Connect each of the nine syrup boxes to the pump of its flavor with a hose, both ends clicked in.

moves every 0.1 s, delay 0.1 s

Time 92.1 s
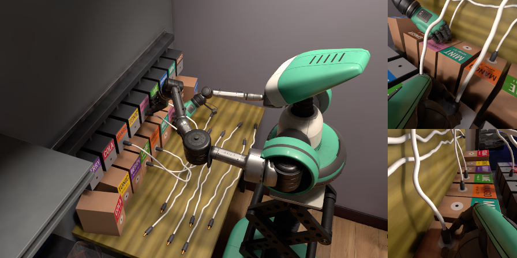C543 R475801589429567521467495406016t515525624i515568626m506544574r490540566l478539559e594757580 L448749543420558487471443423005t517464623i516435626m506455563r490457556l478458551e501711453

Lt500501500i500497500
Lt499509500i499493499m500501504r500501504l500502503
Lt499511500m500501506l500501503
Lt499508501i499494500m500500506r500503504l501503504
Lm500500506r500501505l501501505
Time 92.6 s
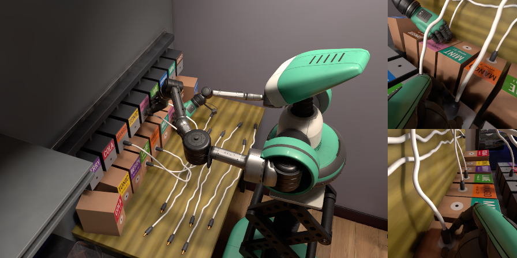C543 R475801589429567521467495406016t515525624i515568626m506544574r490540566l478539559e594757580 L448749543420558487471443423015t515473623i515430625m506456567r490458559l478459553e501711453

L500500500m500500502r500501505l500500503
L500500500t500499500i500501500m500501504r500500505l500500504
L501498501t501486497i502514497m500500502r500500501l501500501
L502495503t502473492i503526492m500500498r500500497l501500498
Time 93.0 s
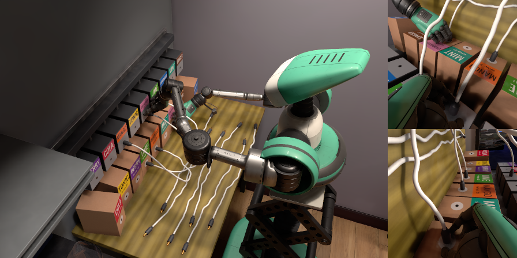C543 R475801589429567521467495406016t515525624i515568626m506544574r490540566l478539559e594757580 L448749543420558487471443423016t515474624i515429625m506457572r490460565l478461558e501711453

L503493504t503469487i504531487m500500497r500500497
Rt499500501 Lt499511502i499494502m500500502r500500502l500500502
Lt498514503i498493502m500500504r500500502l500501503
Lt497516503i495492502r500500502
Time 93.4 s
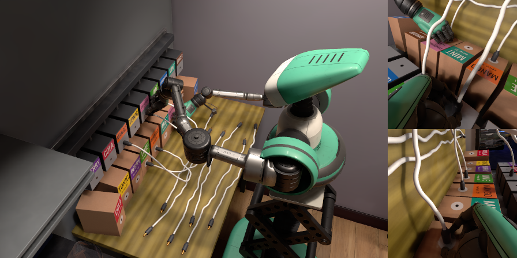C543 R475801589429567521467495406015t516526624i515568626m506544574r490540566l478539559e594757580 L448748544420558487471443423006t516467623i518435625m506457572r490460565l479461558e502711454

Lt499506501i498497500r500500501
Rt499499500 Lt500499500i499501500
Li500502499
R500500499t499498500i500501500
R503502497500501500500
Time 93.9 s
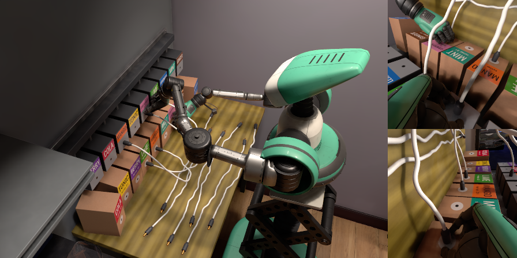C543 R475801589429567521467495406015t515526625i515568626m506544574r490540566l478539559e594757580 L449747544420558487471443423017t515476625i515431625m506456574r490460566l479461559e502710454

R507504494500502501500
R509505492500502501500
R509504492500502500500
R505502495
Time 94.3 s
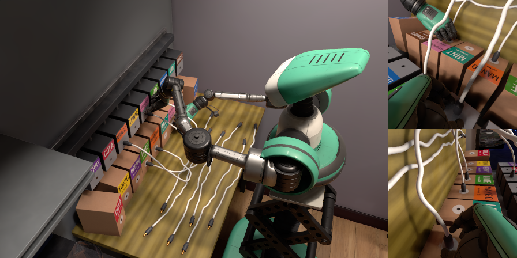C543 R478802586429567523465495407017t515524625i516569626m506544574r490540566l478539559e598758580 L449747544420558487471443423016t515475625i515432625m506456574r490460566l479461559e502710454

hold
hold
Rt500505500i499496500
Rt500507500i499494500
R501500499t500507500i500493500
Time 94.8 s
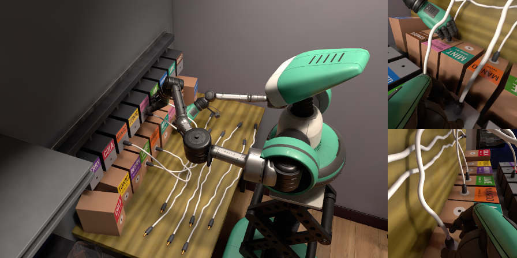C543 R478803586430567523464495407016t515525625i515568626m506544574r490540566l478539559e599758580 L449747544420558487471443423016t515475625i515432625m506456574r490460566l479461559e502710454

Rt500506500i501493500
Rt500501499i501493499
Ri501493500
Rt501504499i500498500
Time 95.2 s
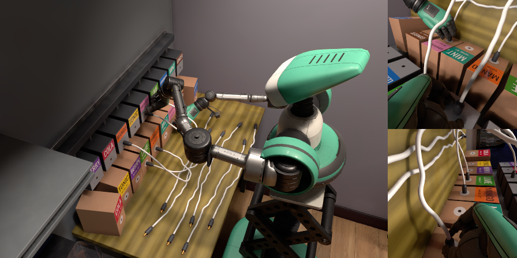C543 R479803586430567523464495407007t514530625i516560626m506544574r490540566l478539559e600758581 L449747544420558487471443423016t515475625i515432625m506456574r490460566l479461559e502710454

Rt502521494i502485494m500500498r500500498l501500499
Rt505536485i506471484m500500497r500500497l501500497
Rt506545477i508462476m500500497r500500497
Rt506543477m500500497r500500497l501500497
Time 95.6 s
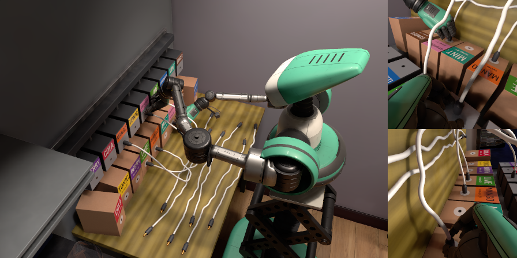C543 R479803586430567523464495407004t515531624i516557625m506544572r490540565l479539558e599758580 L449747544420558487471443423016t515475625i515432625m506456574r490460566l479461559e502710454

Rm500500497r500500497
Ri508462476m500500497r500500497l500500498
Rt506542478m500500497r500500497l500500498
hold
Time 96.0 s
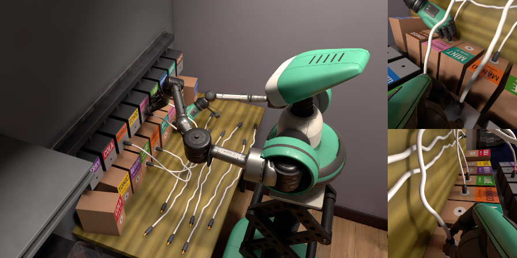C543 R479803586430567523464495407003t515533624i516557625m506544569r490540561l479539555e599758580 L449747544420558487471443423016t515475625i515432625m506456574r490460566l479461559e502710454

Rm500500497r500501497l500501498
hold
Rm500500497l500501498
hold
Rm500501498r500501499l500501499
R500499500
R497498502499500501500
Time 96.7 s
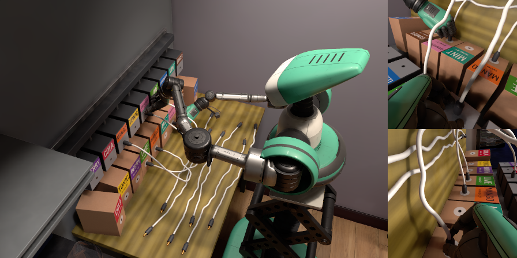C543 R479803586430567523464495407003t514532624i516557625m506545563r490541557l478541551e600758580 L449747544420558487471443423016t515475625i515432625m506456574r490460566l479461559e502710454

R493497504498500502500r499502499
R491496506494500503500
R489496508491500504500
R487496508488501506500
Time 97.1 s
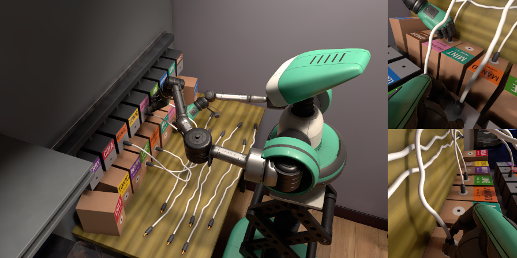C543 R478803586429567520465490407004t516532624i517557625m506545563r490543556l478542551e598759579 L449747544419558487471443423016t515475625i515432625m506456574r490460566l479461559e502710454

R485496509486501507500
R485496509485501508500
R485496509485502508500
R487497507488502507500
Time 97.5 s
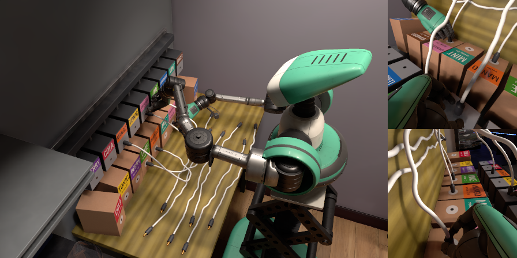C543 R477803587424565507466471410004t519533624i517557625m506545563r490543556l478542551e594762576 L450747544419558487471443423016t515475625i515432625m506456574r490460566l479461559e502710454

R490497506492502505500t500533486i505470484
R497497503t499512497i501490497
R502498500t499500500i500502501
R504499499t499499500i500503501
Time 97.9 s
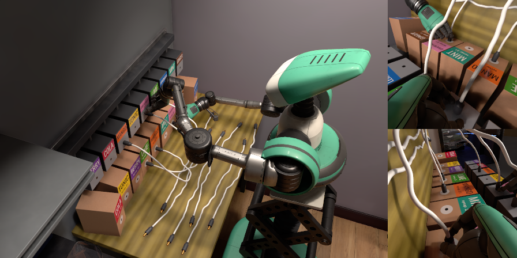C543 R477803587421561500468458415004t520531625i517556625m506545563r490543556l478542551e592763573 L449747544419558487471443423016t515475625i515432625m506456574r490460566l479461559e502710454

R505499499t500499499i500503500
R505496501t500499499i500503499
R504493502t499496499i499506499m500500502r500499501l500499501 Lt499499499
R502494502t497494500i499508500m500501504r500499502
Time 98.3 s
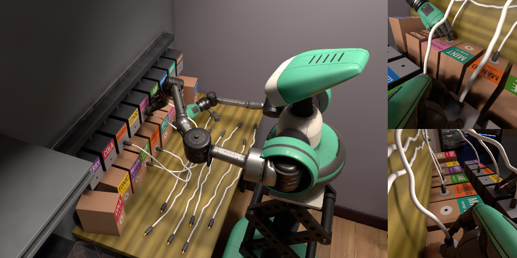C543 R478802587420561501467458415009t520529624i517560625m506545563r490543556l478542551e595764573 L449747544420558487471443423016t515475625i515432625m506456574r490460566l479461559e502710454

Rt496497500i498507500m500499505r500498506l501498505
Rm500498507r500499504l501499504
Rt498501500i499501500l501498503
Rm500499504r500500502l501500504
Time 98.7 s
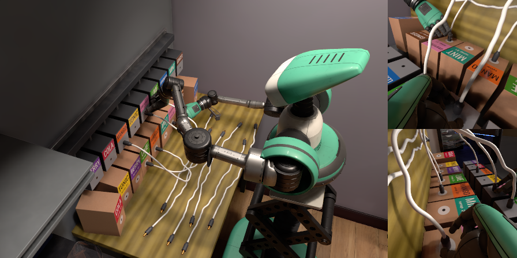C543 R479801587421561501467458415017t516524624i515568625m506544569r490541561l478539555e596764574 L449747544420558487471443423015t515474624i515432625m506456574r490460566l479461559e502710454

Rm500500502
R501499500m500500502r500500502
R501499499r500500502
Rr500500502l500500501e501498503
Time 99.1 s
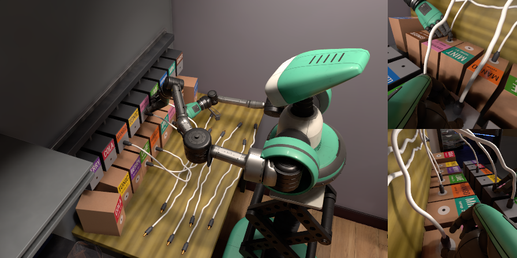C543 R479801587420561501467458415016t515525624i515569625m506543573r490541563l479539559e596764574 L449747544420558487471443423015t515474624i515432625m506456574r490460566l479461559e502710454

Rr500500502
hold
hold
R508489502 L508490503
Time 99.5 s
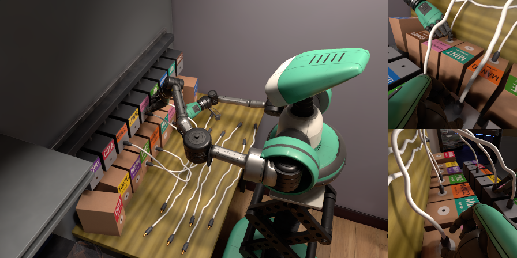C543 R479801587421561501467458415016t515525624i515568625m506543573r490541565l479539560e596763574 L449747544420558487471443423015t515474624i515432625m506456574r490460566l479461559e502710454

R515476505 L515479506501500500500
R517462511501503499500 L520466504503499499500
R512454515503506499500 L519462497505498499500
R503448519505509498500e519477523 L513462488507497498500
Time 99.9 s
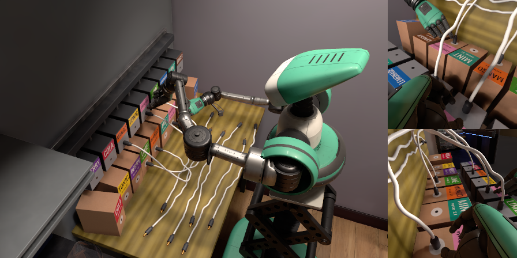C543 R483793589421561502466459416016t515525624i515568625m506543573r490541566l479539560e603762578 L454740546420559488471444422015t515474624i515432625m506456574r490460566l479461559e502707455

R495447520506511497500e511472525 L505469480509496498500
R490446521506512496500e503469525 L499477473510494497500
R488447521506514496500e499468523 L497486470510493498500e490500463
R489447520506516496500 L496497467510492498500e491505461
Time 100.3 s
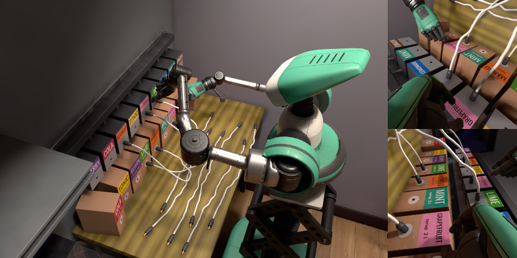C543 R483772598425563518452467419016t515525624i515568625m506543573r490541566l479539560e608751587 L457727539422562491474455415015t515474624i515432625m506456574r490460566l479461559e498704445

R491449518506517496500 L496505466510491498500e493510460
R495455514505518496500 L497513466509490498500e496514461
R498464510504519496500 L499516469508489499500
R502475507503520496500 L500517473507488500500
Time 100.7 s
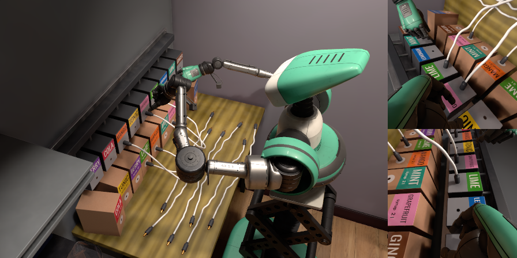C543 R479752606435565540433477430016t515525624i515568625m506543574r490541566l479539560e607738595 L456729526425565491484468407015t515474624i515432625m506456574r490460566l479461559e496708429

R506484506503520496500 L502517477506488500500
R509493505502521496500 L503517481506487500500
R511499504502521496500 L504518484505485500500
R514506503502520497500 L505519487505483501500
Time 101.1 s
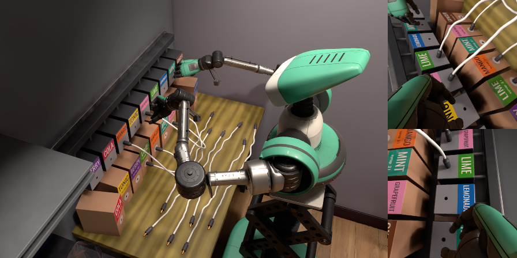C543 R482744609453566558415483450016t515525624i515568625m506543574r490541566l479539560e605736595 L457736515427566484500477403015t515474624i515432625m506456574r490460566l479461559e496713419

R515511503502519497500 L507520490504481501500
R516516503501518497500 L508520492504480501500
R517519503501517497500 L508521494504480501500
R517521503501516497500 L507521495503480502500
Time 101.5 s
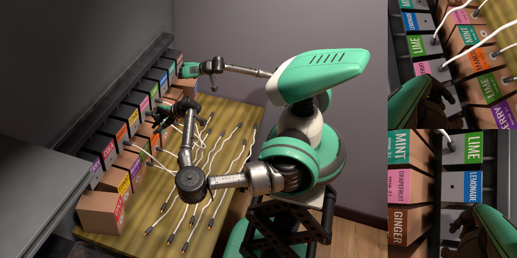C543 R488748611472566570404488474016t515525624i515568625m506543574r490541566l479539560e605739594 L459744510432567470525483405015t515474624i515432625m506456574r490460566l479461559e496718419

R517522503500514497500 L507521496502480502500e500508517
R517524503500514497500 L506521495502480502500e501508517
R518526503500513498500 L506523493502480502500e502511516
R519527503500513498500 L506525490502480502500e503513513
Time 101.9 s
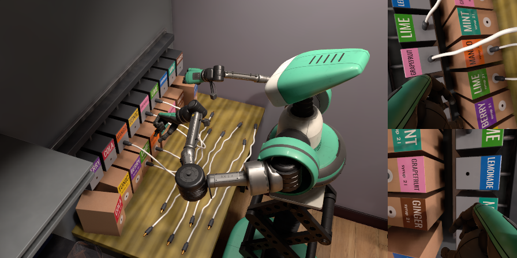C543 R496757613490567574401491494016t515525624i515568625m506543574r490541566l479539560e606743592 L462753508441567455551488415015t515474624i515432625m506456574r490460566l479461559e497722425

R520530503500513497500 L506528487502480502500
R521531504500513497500 L506530482502480502500
R522533504500512497500 L505534478502480503500
R523536505500512497500 L504538471502480503500
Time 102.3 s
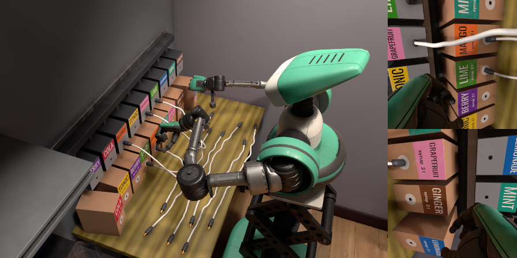C543 R504769614505567574401494512016t515525624i515568625m506543574r490541566l479539560e609747590 L465764502454567442573492432015t515474624i515432625m506456574r490460566l479461559e498728429

R524537505500512498500 L503541465501481503500
R523536506500511498500 L502541460501484502500e506517481
R522533506500510498500 L501540458501487502500
R520530505499508498500 L500537457501490502500
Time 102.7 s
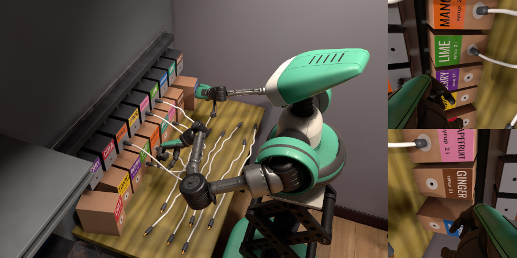C543 R514784616519567572404497528016t515525624i515568625m506543574r490541566l479539560e613750588 L467780488467567433588497453015t515474624i515432625m506456574r490460566l479461559e501736425

R518527503499506498500 L500535458500492502500
R515522503500505499500 L499529465500495501500
R510516503500503499500 L499522473500497501500
R505508502 L500511484500498501500
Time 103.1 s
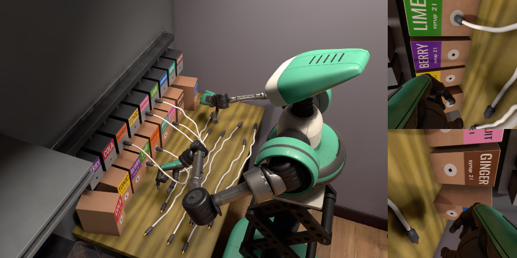C543 R522795618527567569407499537016t515525624i515568625m506543574r490541566l479539560e616752586 L467794472474567430593499464015t515474624i515432625m506456574r490460566l479461559e504741414

R502502501 L501504494
Lt501501501
hold
hold
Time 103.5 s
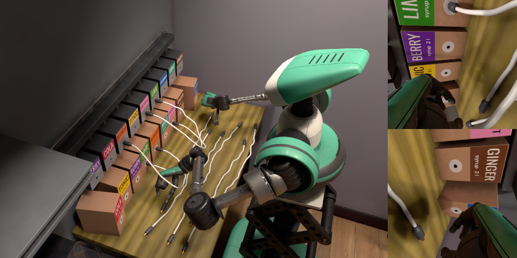C543 R523797619528567569408500538016t515525624i515568625m506543574r490541566l479539560e616753586 L467797468475567430594500466015t514474624i515432625m506456574r490460566l479461559e505742412

Lt502501500
R500501499 L500501499
R500510500 L499508498
R500520500 L498516496e501502500
R500529500 L498525495
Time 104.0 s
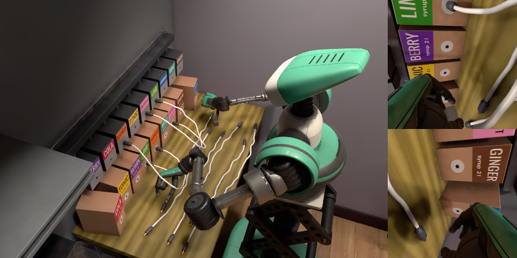C543 R523800619528567569408500538016t515525624i515568625m506543574r490541566l479539560e616753586 L466799468475566430594500466016t515475624i515432625m506456574r490460566l479461559e505742412

R500532500 L498530494
R500529499 L500529495
R500522499 L500525496l501500501
R500511500 L497515500
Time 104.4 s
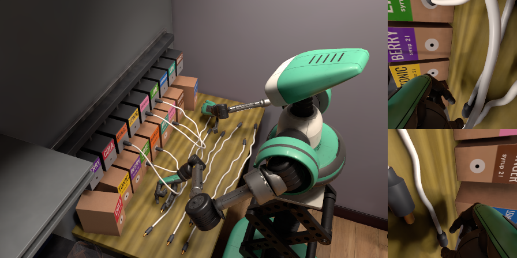C543 R523812619529567569408500538016t515525624i515568625m506543574r490541566l479539560e615757582 L465809466475566429594499466016t516475624i515432625m506456574r490460566l479461559e506745413

R500504500 L493507503t500499500
L495504503501502500500t499499500
L498505501501503500500
hold
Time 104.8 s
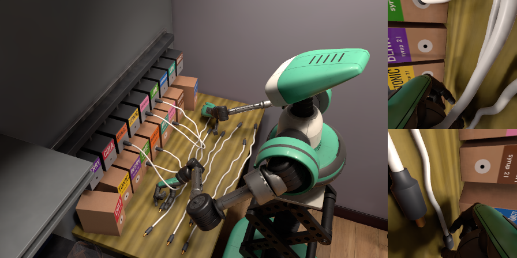C543 R523814619528567569408500538016t515525624i515568625m506543574r490541566l479539560e614758581 L463813466474567430594500465016t515475625i515432625m506456574r490460566l479461560e507747414

L500501500500501500500
hold
hold
hold
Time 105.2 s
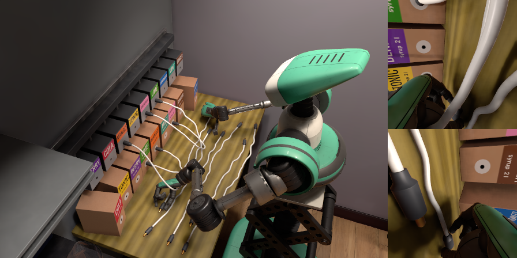C543 R523814619528567569408500538016t515525624i515568625m506543574r490541566l479539560e614758581 L463813466473567431593500464016t515475625i515432625m506456574r490460566l479461560e507747413

hold
R501500499t500503500i500498500 L502501499500501500500t500496500i500502500
R501501498t500505500i500496500 L503502499500502500500t500495500i500504500
L504502499t500495500
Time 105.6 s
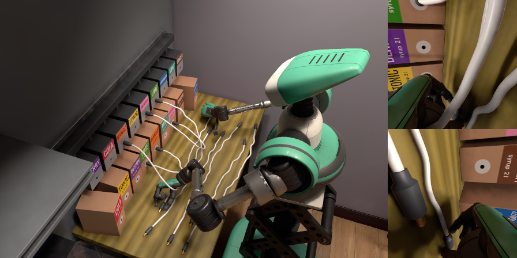C543 R523814618528567569408500538014t515526624i515568625m506543574r490541566l479539560e614758581 L464814466473567431593500463013t515473625i515433625m506456574r490460566l479461560e507747413

Rt500504500i500495500 L503502499t501495500i500504500
Rt500504500i500495500 Lt501495500i501505500
Rt501504500i501495500 Lt501495500
Rt501504500i501494500 L500502499500501500500t501494500i501506500
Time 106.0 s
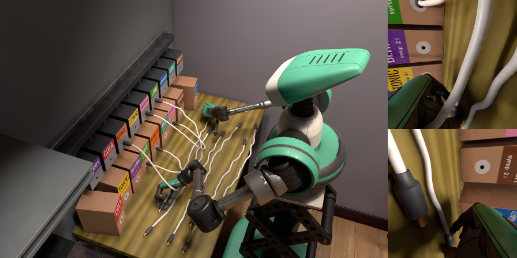C543 R523814618528567569408500538007t515531624i515564626m506543574r490541566l479539560e615758581 L465814466472567431592500462007t514468625i515435626m506456574r490460566l479461560e507747413

R501501500t500504500i501493500 Li501507500
Rt500501500i500496499 L501502498t501497499i501504499
R501500500t501516494i503481493m500500499r500500499l500500499 L501501498t502480493i503520493m500500499r500500498l500500498
R500492500t504530486i507468484m500500497r500500497l500500497 L500494498t504466485i506534484m500500497r500500497l500500497
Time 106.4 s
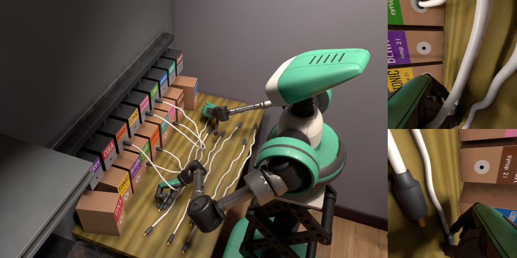C543 R523813618528567569408500538005t515533625i515562626m506543574r490541566l479539560e615758581 L465814466471567431592500461004t514465625i515437626m506456574r490460566l479461560e507747412

R499482500500499499500t506540478i509461476l501500497 L500485498t506459478i509541477r500500497
R496469498499497498500t505533484i507467483m500500497r500500497 L499473495t506461480i508539479m500500497r500500497l501499497e495486490
R492460495499495497500t503525490i505475489m500500497r500500497l501501498 L499465491500501500500t505468485i506532485m500500497r500500497e494482484
R485452492498492494500t502520492i504479491m500500497l501500498 L498455485500502500500t503476490i504525490m500500497r500500497l501499498e495477476
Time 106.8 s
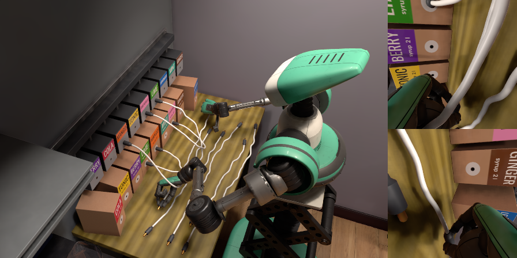C543 R522805617527567569407502535002t515535624i516560625m506543570r490541562l479539557e615756583 L465806465471567431592500461001t514463625i515438626m506456571r490460562l479460556e507744410

R480450489497490491500t503525490i505475489m500500497r500500497l500500498 L497449480500502500500t503479492i504522492m500500497r500500497l500500498e497475470
R475448487497488489500t503529487i505471486m500500497l500500498 L495444477499503500500t503477491i503525490m500500497l500500498e500471467
R474451486497486488500t504532484i507468483m500500497r500501497l500500498 L495443477499504499500t503475490i501527489m500500497r500499497l500500498e502471467
R473451485498485488500t504536481i507464480m500500497l500501498 L495442478499505499500t504472488i504530487m500500497l500499498e505471467
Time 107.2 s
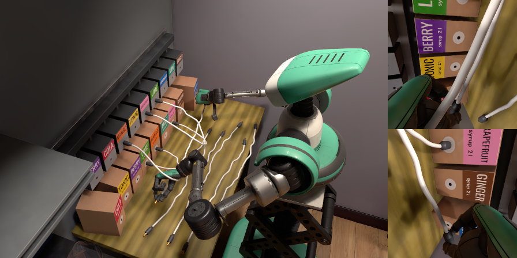C543 R514786613526566570403515521002t516535624i516560626m507544566r490541559l479540554e610752587 L464786458468567433590500457002t515464625i516437626m507456567r490460559l479460553e505734399

R473453485499484488500t505539479i508461477r500501498l500501498 L495443479499505499500t504470486i505532485m500500497e507472469
R473454485499484487500m500501498 L493443481500506500500t504467484i505534483m500499498r499499499l500499499e509471471
R473457485500483487500t504538479r500501499l500501499 L493445483500507500500t503468485i506534484l500499499e511474472
R474459484501483488500m500501499 L494447485501509500500m500499499r500499499l500499499
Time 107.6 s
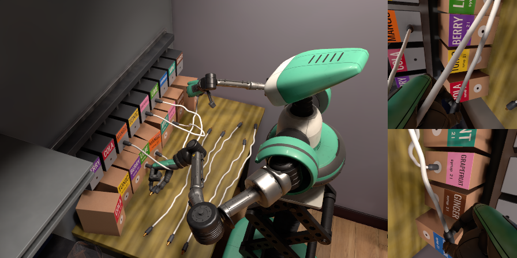C543 R503768607521564574405532500002t516535624i515561625m507544563r490542557l478541551e597748588 L461764452464566434586497450002t516463625i515438626m507455563r490459557l478459551e507723388

R477459483501483488500 L495447487503510501500
R480461482502483488500 L495448490506512502500r500498499
R481462482503482489500 L495449495508513503500
R483464482504482490500 L495451499511515505500
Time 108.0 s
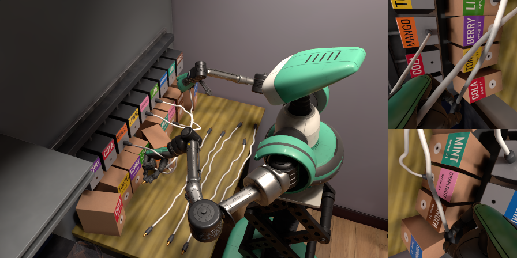C543 R492754602514559580415548479002t516536624i515561626m507545563r490542556l478542551e582742587 L457748452460562433579487440002t515463625i517438626m507455563r490457556l477458551e508716385

R485465481504482491500 L495451502514517506500t504469486i505533485l500500501
R488468479505482492500t503534482i508462479r499501499 L494451506517519506500
R513497497500504503500t502527488i506469485m500500499 L510496493501499501500 B500500500
R522508503i506470486
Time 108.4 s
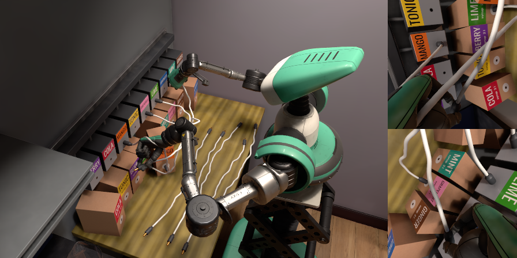C543 R482743596502554584429560463002t516535624i515561626m507545563r490543556l478542551e571735584 L451738457451560437567480429002t515463625i515438626m507455562r490456555l476458551e507713386

hold
hold
hold
Rt501523491i505475489 L501491494t503470487i506531486l501500499
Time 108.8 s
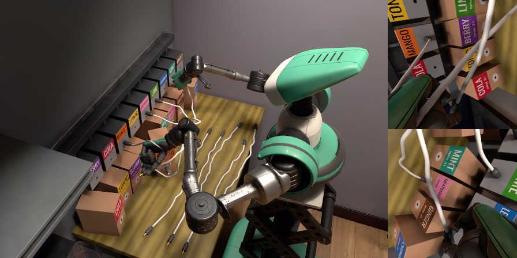C543 R488747599508556582422555470003t516535624i515561626m507545562r489543556l478542551e575737585 L456742454458554427574474438002t515463625i515438626m507455562r490456555l477458552e504714390

Rt500517494i504480492
hold
hold
Ri502480492m500500501 Lt503472488i505529487
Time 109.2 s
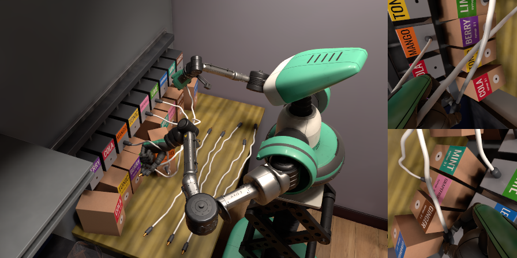C543 R488747599508556582422555471004t516534624i517561626m507545562r489543556l478542551e575737585 L455742454458555428574475437002t515463625i515438626m507455562r490456555l477459551e505714389

hold
R507501497500501502500 L504495496511502503500t503473489i505529488
R514508498499504504500 L507503499512501503500t503473488
R523518500498507506500 L510514501513500504500
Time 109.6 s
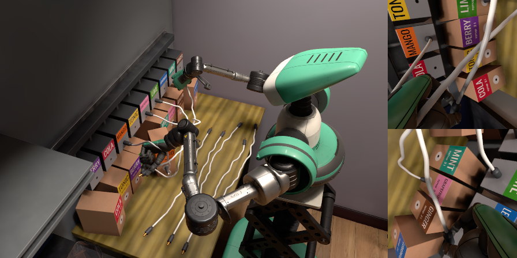C543 R488748598508556582421554471004t516534624i516561626m507545563r489543556l478542551e575738585 L455743454458556429574476437002t515464625i515438626m507455562r490456555l477459551e505714389

R529525501498510508500t501523491i504476490 L511524503513498504500
R531530502498512510500t502527488i505473487 L511531505513497503500
R531532502498513510500t503530486i505469484 L510535507512497502500t503474489i505528488l501500500e504512497
R530533503498512510500t505533483i504465481 L510537508510497502500e502513500
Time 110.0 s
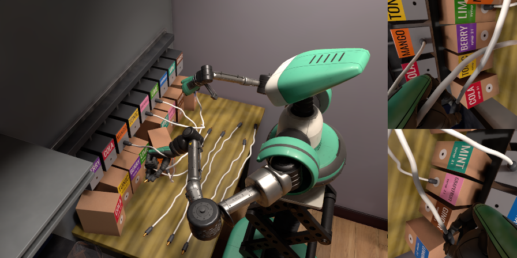C543 R499759599513560579411543482003t514535624i517561626m507545563r489543556l478542551e587744588 L460754456459563434577486438002t515464625i515438626m507455562r490456555l477458551e506719389

R530533503498512510500t506537480i507462478 L509538508508496502500t502477491i504524491e501515504
R530534503499512510500t506538479i508461477 L509539508507495502500t502484495i501517494e500518507
R530532503499513510500 L509537508507495502500t502487496i501515495e501518509
R530534503500513510500t507538479 L510538507506495501500e501519510
